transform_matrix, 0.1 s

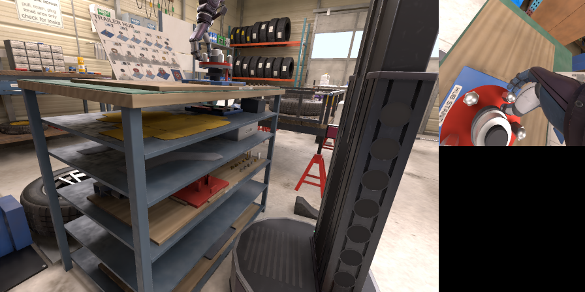R 469 -116 978, -20 -32 -93, 49 79 -38, 31, tips 12 17 105, 20 61 105, 5 61 105, -8 34 56, -18 32 50. Base. Camera 126 707 891, 29 -91 -30, -95 -32 5
matrix: -0.850 0.488 -0.196 0.469 0.526 0.788 -0.321 -0.116 -0.002 -0.376 -0.927 0.978; gripper: 0.031; thumb: 0.012 0.017 0.105; index: 0.020 0.061 0.105; middle: 0.005 0.061 0.105; ring: -0.008 0.034 0.056; little: -0.018 0.032 0.050
base: 0.000 0.000 0.000

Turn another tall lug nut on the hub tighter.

matrix: -0.999 0.037 -0.014 0.467 0.039 0.926 -0.375 -0.116 -0.001 -0.375 -0.927 0.978; index: 0.020 0.061 0.106; middle: 0.005 0.062 0.105; little: -0.017 0.033 0.050
